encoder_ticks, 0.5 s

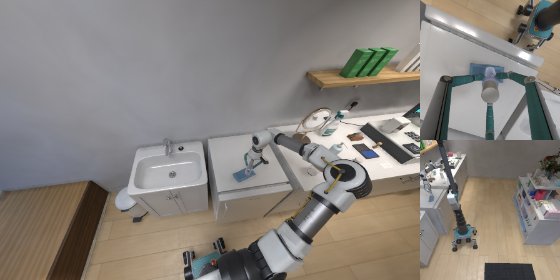R joints -18 131 -1 96 -51 65 110, 480 -431 1012, -1 1 -100, 27 96 0, 31, tips 0 -22 198, 20 10 199, -19 11 198. Torso joints 331. Base. Head -17 49. Camera 95 -34 1854, 63 -19 -75, -30 -95 0
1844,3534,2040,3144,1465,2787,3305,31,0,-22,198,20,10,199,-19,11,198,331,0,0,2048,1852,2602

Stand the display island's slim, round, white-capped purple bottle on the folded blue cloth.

1759,3549,2078,3081,1486,2764,3280,16,0,-7,194,-5,-2,189,4,-2,189,331,0,0,2048,1851,2602
